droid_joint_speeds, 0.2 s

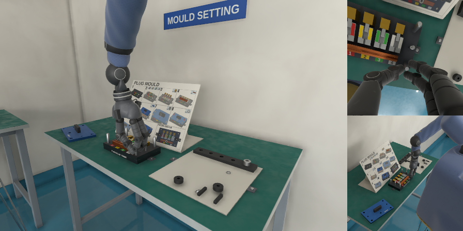R joints 104 38 -126 127 -65 -14 -126, 606 -208 841, 12 -6 -99, 49 -86 11, 2, tips 0 -13 177, 15 16 179, -15 7 176. Torso joints 709. Base. Camera 378 -854 1136, 51 82 -26, 85 -53 -1

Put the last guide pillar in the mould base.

[0.00, 0.00, 0.00, 0.00, 0.00, 0.00, 0.00, 0.91, 0.000, -0.027, 0.000, 0.000, 0.025, -0.004, 0.000, 0.036, 0.005, 0.000, 0.000, 0.000, 0.00]
